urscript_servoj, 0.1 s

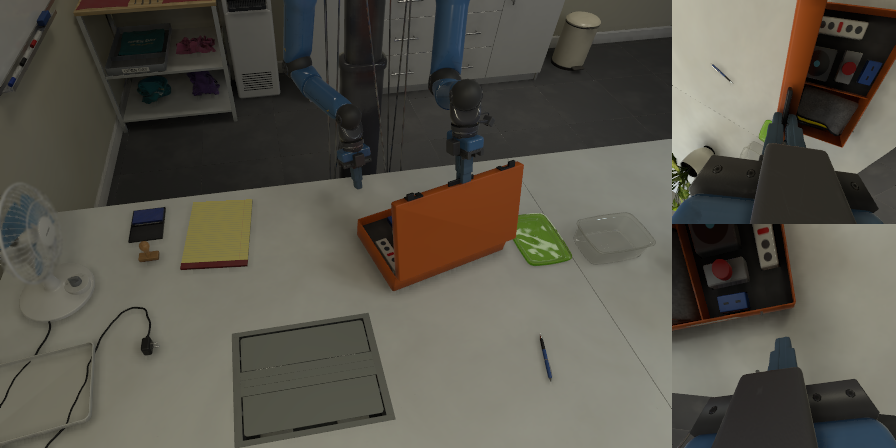R joints -22 -20 113 -3 -73 8, 365 -111 162, 33 8 -94, 24 -97 0, 0. L joints -13 19 103 -8 -107 -66, 575 130 341, 28 7 -96, -93 -23 -29, 8. Torso joints 831. Base. Camera 1444 -364 1182, -67 11 -74, 17 99 0
servoj([-0.3856, -0.3544, 1.9780, -0.0483, -1.2797, 0.1467]) # right
rq_move(255) # right
servoj([-0.2286, 0.3401, 1.7981, -0.1377, -1.8689, -1.1545]) # left
rq_move(233) # left
set_torso([0.831])
set_base([0.000, 0.000, 0.0000])

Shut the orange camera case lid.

servoj([-0.2610, 0.2650, 1.8800, -0.1757, -1.8282, -1.1363]) # left
rq_move(230) # left
set_base([0.000, 0.000, 0.0004])
